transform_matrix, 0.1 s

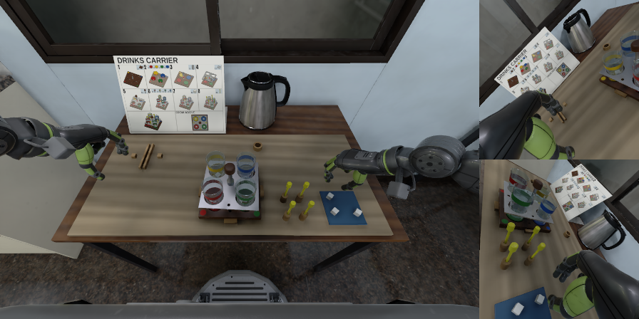R 386 -283 115, 1 1 -100, 70 71 1, 30, tips 15 25 124, 24 69 126, 6 69 125, -10 40 66, -21 39 59. L 381 315 215, 0 0 -100, -97 26 0, 64, tips 15 -7 125, 23 -86 126, 6 -87 126, -10 -40 66, -22 -39 59. Base. Head 0 52. Camera 95 0 585, 62 0 -78, 0 -100 0
right matrix: -0.712 0.703 0.005 0.386 0.703 0.711 0.005 -0.283 0.000 0.008 -1.000 0.115; gripper: 0.030; thumb: 0.015 0.025 0.124; index: 0.024 0.069 0.126; middle: 0.006 0.069 0.125; ring: -0.010 0.040 0.066; little: -0.021 0.039 0.059
left matrix: -0.259 -0.966 0.000 0.381 -0.966 0.259 -0.002 0.315 0.002 -0.001 -1.000 0.215; gripper: 0.064; thumb: 0.015 -0.007 0.125; index: 0.023 -0.086 0.126; middle: 0.006 -0.087 0.126; ring: -0.010 -0.040 0.066; little: -0.022 -0.039 0.059
base: 0.000 0.000 0.000
head: -0.001 0.900

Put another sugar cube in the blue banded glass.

right matrix: -0.716 0.698 0.005 0.384 0.698 0.716 -0.001 -0.294 -0.005 0.003 -1.000 0.090; thumb: 0.015 0.024 0.124; index: 0.024 0.070 0.126
left matrix: -0.259 -0.966 0.000 0.381 -0.966 0.259 -0.002 0.315 0.002 0.000 -1.000 0.215; little: -0.021 -0.039 0.059
